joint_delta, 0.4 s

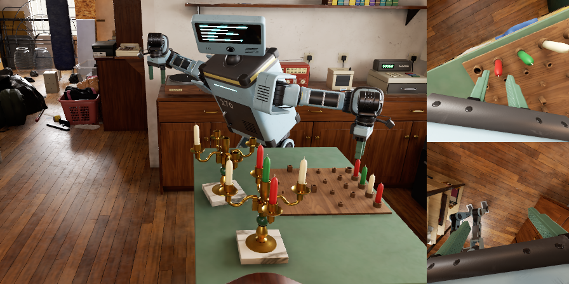R joints 158 83 -92 127 -63 115 -130, 320 -388 234, 0 0 -100, 0 -100 0, 110. L joints -52 46 101 102 88 -108 -104, 91 694 118, -1 0 -100, 95 32 -1, 32. Torso joints 366. Base. Camera 1362 1376 702, -58 -72 -38, -78 63 1

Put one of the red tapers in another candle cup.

L525484425513471554497500 B500500500
